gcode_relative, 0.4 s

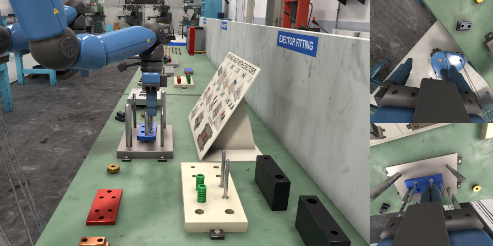R 482 -72 114, -1 0 -100, -57 -82 0, 7. L 417 335 182, 0 0 -100, 0 -100 0, 94. Base. Camera -37 -916 398, 58 76 -31, 80 -60 2

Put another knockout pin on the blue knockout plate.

T1 G91 G1 X0.1 Y-0.1 Z-4.1 A0.0 B0.0 C0.0 S0.0
